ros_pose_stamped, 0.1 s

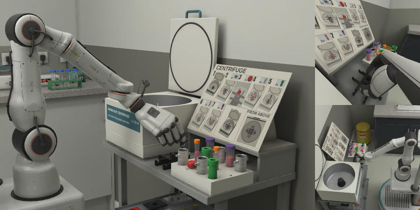R 581 -66 88, 52 13 -84, 24 -97 -1, 33, tips 21 29 177, 21 104 178, 9 62 105, -14 57 94, -30 56 85. Base. Camera -341 -1316 531, 55 81 -19, 83 -56 0
pose: {position: {x: 0.5809, y: -0.0664, z: 0.0879}, orientation: {x: -0.953, y: -0.117, z: -0.276, w: 0.037}}
gripper: {position: 0.0330}
thumb: {thumb_x: 0.0210, thumb_y: 0.0287, thumb_z: 0.1767}
index: {index_x: 0.0214, index_y: 0.1042, index_z: 0.1781}
middle: {middle_x: 0.0088, middle_y: 0.0619, middle_z: 0.1053}
ring: {ring_x: -0.0141, ring_y: 0.0571, ring_z: 0.0938}
little: {little_x: -0.0304, little_y: 0.0555, little_z: 0.0847}
base: {forward: 0.0000, left: 0.0000, turn_left: 0.000}

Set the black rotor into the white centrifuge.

pose: {position: {x: 0.5798, y: -0.0721, z: 0.0845}, orientation: {x: -0.954, y: -0.115, z: -0.276, w: 0.036}}
gripper: {position: 0.0334}
thumb: {thumb_x: 0.0210, thumb_y: 0.0284, thumb_z: 0.1768}
index: {index_x: 0.0214, index_y: 0.1037, index_z: 0.1778}
middle: {middle_x: 0.0087, middle_y: 0.0615, middle_z: 0.1052}
ring: {ring_x: -0.0142, ring_y: 0.0573, ring_z: 0.0942}
little: {little_x: -0.0302, little_y: 0.0556, little_z: 0.0842}
base: {forward: -0.0002, left: 0.0000, turn_left: 0.000}
